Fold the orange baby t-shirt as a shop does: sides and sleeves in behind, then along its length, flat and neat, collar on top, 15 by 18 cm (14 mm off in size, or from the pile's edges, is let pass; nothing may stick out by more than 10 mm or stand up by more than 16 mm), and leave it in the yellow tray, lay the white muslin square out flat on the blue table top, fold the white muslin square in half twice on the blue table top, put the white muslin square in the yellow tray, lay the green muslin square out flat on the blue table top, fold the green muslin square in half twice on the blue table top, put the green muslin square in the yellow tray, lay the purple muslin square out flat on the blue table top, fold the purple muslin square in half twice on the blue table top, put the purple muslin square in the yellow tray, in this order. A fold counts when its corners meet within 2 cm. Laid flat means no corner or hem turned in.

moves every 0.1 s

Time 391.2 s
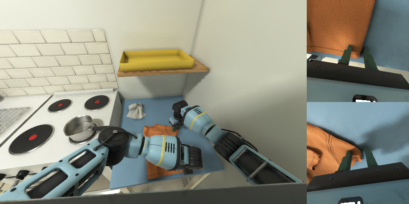C540 R542660362500600495590502543031e576597297 L538660302498598518599500514030e465584294 E497540

R498502499 L497502500
R498502499500500499493 L497502500500500499494
L497502500
R498502499500500500496 L497502500500500500495
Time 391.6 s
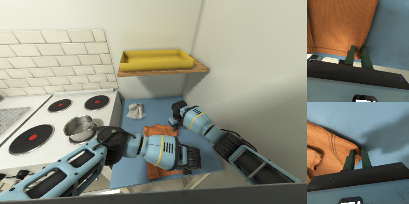C540 R541660362501600495590501543018e575597297 L537660302499598518599499514018e464584294 E497540

R497502498 L497502500
R497502498500500500495 L497502500500500500496
R497502498 L496502500
R497502498500500500497 L497502501500500500497
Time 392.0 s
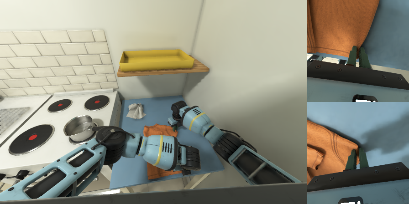C540 R540660361501600495590502543009e575597296 L536660302499598518599499514009e463584295 E497540

R497502498 L497502501
R497502499 L497502501
R497502498 L496502500
R497502498 L496502500
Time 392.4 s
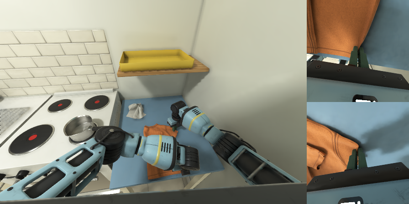C540 R538660361501600495590502543005e575597296 L535660302499598518599499514004e462584295 E497540

hold
hold
R499502499
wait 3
R499499500500501499500 L499501501500500500500
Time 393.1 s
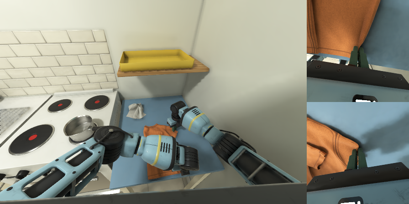C540 R538660361501600495590502543005e575597296 L534660302499598518599499514004e461584295 E497540

R499495500501502499500 L498499501500500499500
R498492500501503499500 L498497500
R498490499501504499500 L499496500501500499500
R496489499501505499500 L499495500501500498495
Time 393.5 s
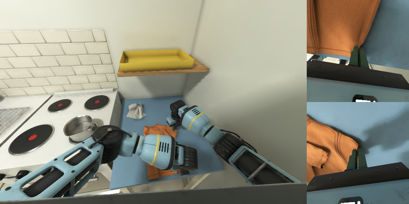C540 R537657360502600496592500539005e575597296 L534659302500598519599498514004e460584296 E497540

R496489499501505498500 L498494500501500498500
R494488499501505498500 L497494500501500498500
R493487499501506498500 L498494499501500498500
R492487499502506498500 L497494500501500498500
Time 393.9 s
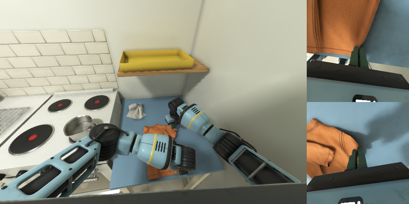C540 R536652360504600498594497533005e575597296 L533656302503598520599495514003e457583297 E497540

R491487499502506498500 L496493499500500497500
R488486498502507498500e495495504 L495493499500500497500e490495505
R485485498502508497500 L494493499501500497500
R482486497502508497500 L493494499501500497500
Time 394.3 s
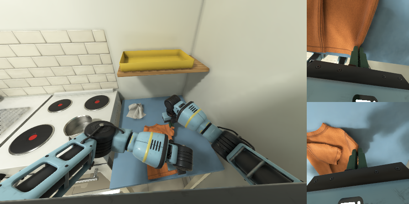C540 R530645359508600501597492521005e573595298 L531653302507597521599490513003e453581299 E497540

R480490496502507498500 L492495498501500497500
R479492496502507498500 L491496499501500497500
R479493496502508498500 L491496498501499497500
R478495497503508497500 L490497498501500497500
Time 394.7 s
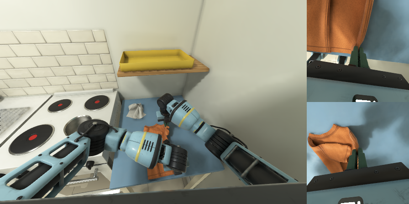C540 R522642358511599502599489512005e566595299 L528651301511597523598486513003e447581300 E497540

R477496497503508498500 L490498499501500497500
R477498496503508498500 L490500499501500497500
R478499496503508498500 L491500498501500497500
R479502496503507498500 L492501498501500497500
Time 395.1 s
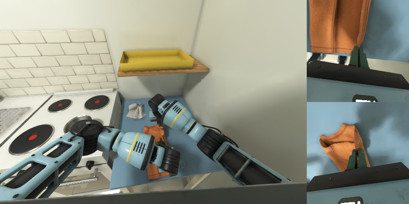C540 R513640356515599505599485499004e558595299 L523650300515596524597481513003e440581300 E497540

R480505497503507498500 L492502499501500497500
R481508497503507498500 L492504499501499497500e488501500
R483509497503507498500 L493505498501500497500
R487510497503507498500 L494505499501500497500
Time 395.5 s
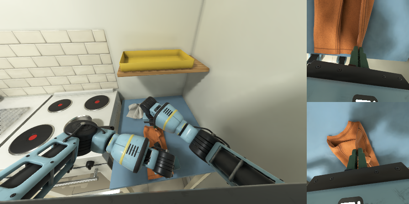C540 R505642355518598508598483487004e550594298 L520651300520595526596476514003e436582300 E497540

R490510498503507499500 L496505499501500497500
R492510499503506499500 L497505500501500497500
R494511499502505499500 L497505500501500498500
R494511499502505499500 L497505500501500498500
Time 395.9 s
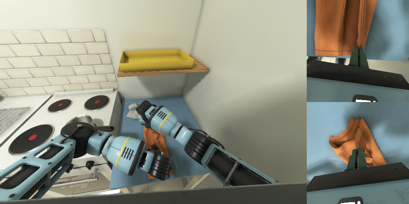C540 R500647354521597510595481476004e545595296 L518654300524593528595472513003e432584299 E497540

R495511499502505499500 L498505499501499498500
R496510499503504499500 L499505499501499498500
R497510499502504499500 L499505499500500498500
R499509499502503499500 L499505500
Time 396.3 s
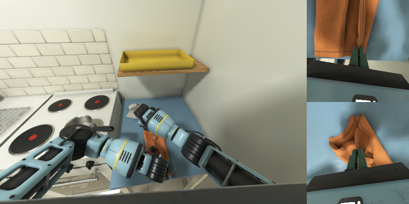C540 R498651354523597512594481470004e541595295 L517655299526592529594470513003e430586298 E497540

R499507500502502499500 L499504500500500499500
R499505500501502500500
L500501500
R500500500
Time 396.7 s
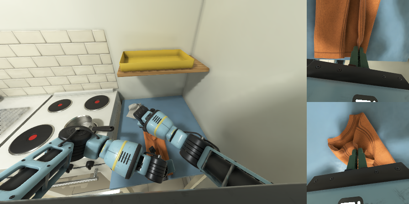C540 R498654354525596512592481466004e540596294 L517657299527592529594468513003e430587297 E497540

hold
R501500500
R502498500499500501500 L502498500500500501500
R503496501499500502500 L503497500499500503500
R504496501499500503500 L505496501499500504500
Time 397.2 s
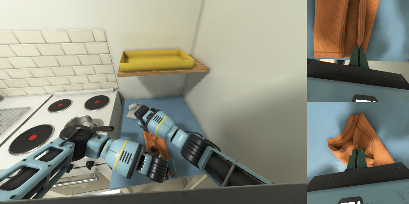C540 R498653354524596512592481467004e542596295 L518656299526592529594470513003e431586298 E497540

R505496501499500504500 L505497501498501505500
R505497501499500504500 L505497501498501505500
R504497501499500504500 L505496501498500504500e514492504
R503499501 L505498501499500503500
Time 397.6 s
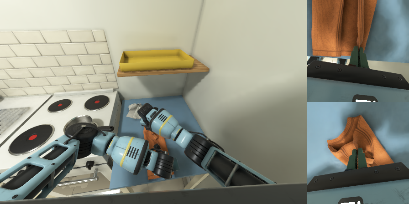C540 R500652354518598510593487467004e546597295 L520655300519595526596477513003e437584299 E497540

R502500501499500501500 L505499500499500502500
R501503500 L504501500
R501504500 L503502500
R501506500 L503504500
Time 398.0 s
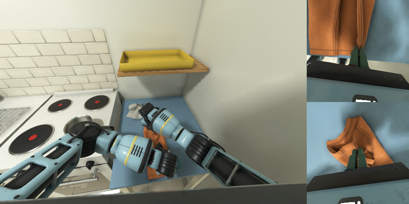C540 R501652355517598509594487467004e546598295 L522655300517595525597479514003e439583300 E497540

R501507500 L502505501
R500507500 L501505501
R500506500 L501504500
hold
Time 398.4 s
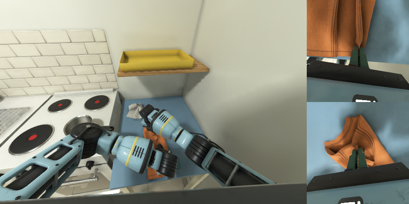C540 R501655355517598509594487467004e546598294 L522657300517595525597479514003e440584299 E497540

hold
R500500500
hold
Re503498502
Re505495505
